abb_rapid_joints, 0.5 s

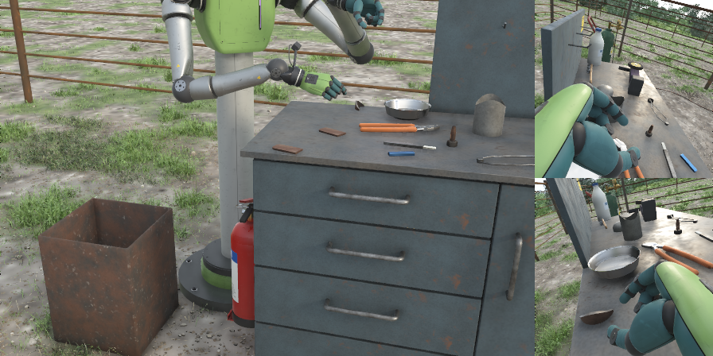R joints 30 8 -53 96 38 -38 47, 477 204 943, -15 79 -59, 92 33 21, 19, tips 15 23 124, 15 70 125, 7 43 74, -10 40 66, -21 39 59. L joints 42 34 -26 128 0 -99 103, 589 249 1181, 78 -25 -58, -43 -88 -20, 18, tips 15 -23 124, 15 -70 125, 7 -43 74, -10 -40 66, -21 -39 59. Camera 2200 -747 1409, -86 35 -37, 37 93 0
T_ROB_R: MoveAbsJ [29.9,7.8,-53.2,96.2,37.7,-37.6,47.5], vmax, fine, tool0;
T_ROB_R: g_MoveTo 18.6;
T_ROB_R: Set_thumb [14.7,23.1,124.2];
T_ROB_R: Set_index [15.3,70.5,125.5];
T_ROB_R: Set_middle [6.6,43.0,73.8];
T_ROB_R: Set_ring [-10.0,40.5,66.1];
T_ROB_R: Set_little [-21.4,39.0,59.2];
T_ROB_L: MoveAbsJ [41.7,34.2,-25.8,127.6,-0.4,-99.2,102.6], vmax, fine, tool0;
T_ROB_L: g_MoveTo 18.2;
T_ROB_L: Set_thumb [14.8,-23.5,123.8];
T_ROB_L: Set_index [15.3,-70.2,125.4];
T_ROB_L: Set_middle [6.6,-43.3,73.9];
T_ROB_L: Set_ring [-9.8,-40.4,65.9];
T_ROB_L: Set_little [-21.0,-39.4,59.2];

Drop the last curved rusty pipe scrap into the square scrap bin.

T_ROB_R: MoveAbsJ [28.8,0.0,-54.7,88.8,32.0,-35.4,47.7], vmax, fine, tool0;
T_ROB_R: g_MoveTo 18.5;
T_ROB_R: Set_thumb [14.8,23.0,124.2];
T_ROB_R: Set_index [14.4,70.4,125.1];
T_ROB_R: Set_middle [6.6,43.0,74.0];
T_ROB_R: Set_little [-20.7,39.1,58.9];
T_ROB_L: Set_thumb [14.9,-23.4,123.9];
T_ROB_L: Set_index [14.7,-69.5,125.3];
T_ROB_L: Set_middle [6.5,-43.3,74.1];
T_ROB_L: Set_little [-20.7,-39.4,59.3];
